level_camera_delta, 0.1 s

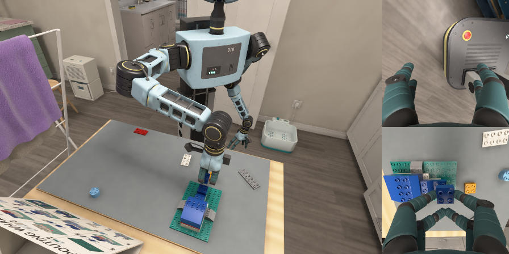R 77 563 435, -2 100 1, 34 0 94, 25, tips 19 -20 130, 19 21 131, -19 5 126, -19 -5 126. L 364 1031 1076, -16 98 -7, -89 -18 -42, 112, tips 19 66 131, 19 -66 131, -19 -66 131, -19 66 131. Base. Camera 1499, 2 62 78, 100 -3 0

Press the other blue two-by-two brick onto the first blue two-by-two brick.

R506521499499501499485t500520491i500467484m500483489r500517489 L500500500500500500500i500500500m500500500r500500500 B500500500
